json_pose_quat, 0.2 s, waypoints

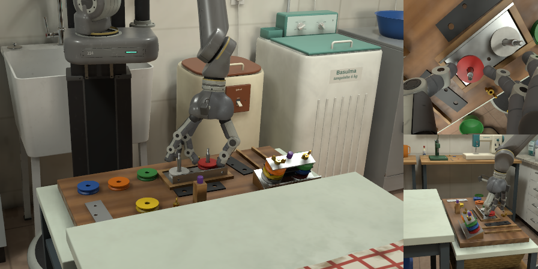R 590 240 866, 18 -10 -98, -49 -87 -1, 46, tips 0 -36 176, 30 95 176, 0 33 178, -30 94 176. Camera 1827 -81 1439, -90 22 -37, 23 97 3
{"arm": {"position": [0.590, 0.240, 0.866], "rotation": [0.023, 0.962, -0.252, 0.101], "gripper": 0.046, "thumb": [0.000, -0.036, 0.176], "index": [0.030, 0.095, 0.176], "middle": [0.000, 0.033, 0.178], "ring": [-0.030, 0.094, 0.176]}}

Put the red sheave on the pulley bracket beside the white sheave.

{"arm": {"position": [0.590, 0.240, 0.860], "gripper": 0.049, "thumb": [0.000, -0.038, 0.176], "index": [0.030, 0.096, 0.176], "middle": [0.000, 0.035, 0.178]}}
